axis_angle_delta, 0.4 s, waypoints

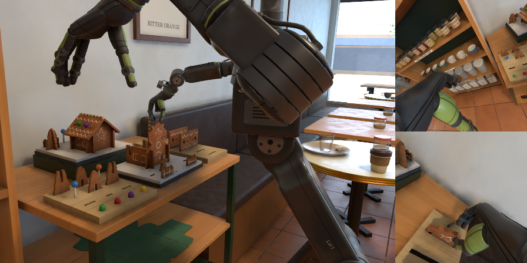R 519 -540 937, 0 1 -100, 94 -35 0, 27, tips 15 26 124, 23 68 126, 7 68 125, -10 40 66, -22 39 60. L 306 399 1188, 0 0 -100, -100 0 0, 96, tips 15 12 123, 21 -106 124, 4 -106 125, -13 -107 122, -28 -104 102. Base. Camera 11 958 1236, 20 -95 -22, -98 -21 2

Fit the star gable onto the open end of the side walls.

right position: -0.2 -0.2 -1.2; rotation: 0.00 0.04 -1.00 0.5; gripper: 1.6; thumb: 0.0 0.5 0.0; index: 0.0 -0.7 0.0; middle: 0.0 -0.5 0.0; ring: 0.0 0.0 0.0; little: 0.0 0.0 -0.1
left position: 0.0 0.0 0.0
base: 0.0 0.0 0.0
